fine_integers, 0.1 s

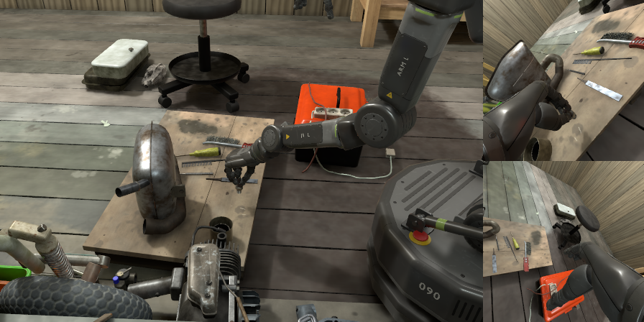R 604 5 603, 0 0 -100, 100 0 0, 96, tips 15 -12 123, 21 106 124, 4 106 125, -13 107 122, -28 104 102. L 574 298 179, 8 4 -100, -93 -37 -9, 1, tips 15 -37 125, 24 -53 126, 6 -54 125, -10 -40 60, -21 -40 54. Camera -199 960 965, 62 -53 -58, -65 -76 0
60366,506,60265,-22207,-22208,40,9600,1492,-1201,12307,2112,10564,12424,394,10633,12533,-1255,10668,12163,-2816,10435,10223,57387,29765,17886,-25375,17208,-713,146,1518,-3686,12453,2354,-5292,12615,576,-5372,12520,-959,-4010,5987,-2112,-4007,5423

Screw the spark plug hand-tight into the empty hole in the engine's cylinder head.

60368,484,60252,-22205,-22219,41,9600,1492,-1200,12307,2113,10562,12425,393,10631,12533,-1256,10666,12164,-2816,10434,10224,56873,30370,22169,-26555,15267,-611,0,1621,-4798,12048,2195,-4621,12383,585,-4894,12231,-959,-4110,5688,-2112,-4107,5223
